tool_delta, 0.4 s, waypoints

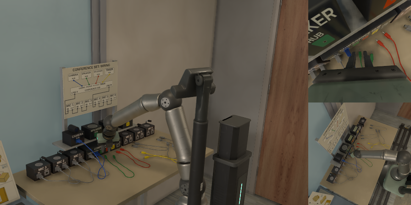R -231 755 1636, -18 87 46, 93 0 36, 23. Base. Camera 806, 1 28 96, 100 -4 0

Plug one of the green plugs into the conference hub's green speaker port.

R494500507501500499495 B500500500
